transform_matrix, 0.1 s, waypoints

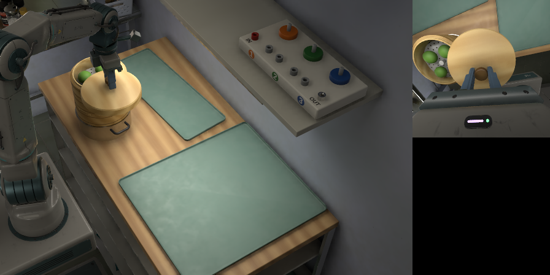R 394 188 311, 0 1 -100, -13 -99 -1, 29. Base. Camera -54 -1014 1442, 37 56 -74, 85 -53 2
matrix: 0.991 -0.133 -0.001 0.394 -0.133 -0.991 0.009 0.188 -0.003 -0.009 -1.000 0.311; gripper: 0.029
base: 0.000 0.000 0.000

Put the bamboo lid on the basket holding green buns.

matrix: 0.991 -0.133 0.011 0.404 -0.133 -0.991 0.004 0.241 0.010 -0.006 -1.000 0.311; gripper: 0.000
base: 0.000 0.000 -0.001
